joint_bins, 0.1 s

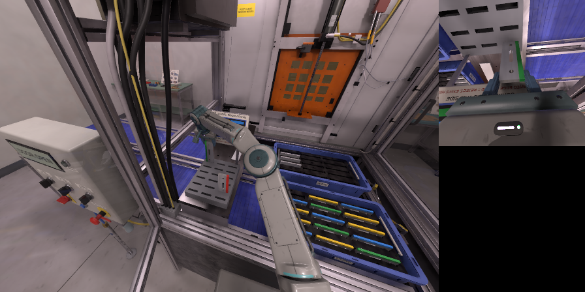R joints -19 61 63 47 -72 83 64, 658 421 1142, 38 -3 -92, 6 100 -1, 50. Torso joints 587. Base. Head 16 35. Camera 8 174 1615, 78 23 -58, 28 -96 0

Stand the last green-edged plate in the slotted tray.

139 119 130 155 128 116 144 94 128 128 128 128 128 128
